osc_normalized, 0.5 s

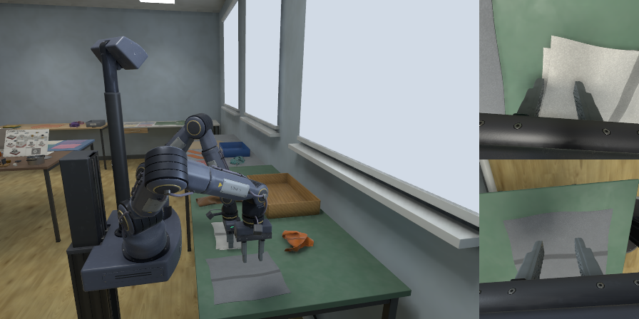R 403 -299 152, 0 1 -100, -100 1 0, 41. L 385 26 20, 0 4 -100, 0 100 4, 40. Base. Camera 198 -1098 688, 19 95 -25, 98 -20 0

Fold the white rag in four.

[0.000, 0.000, 0.000, 0.000, 0.000, 0.000, 0.25, 0.003, -0.004, -0.034, 0.003, 0.016, -0.014, 0.28, 0.000, 0.000, 0.000]
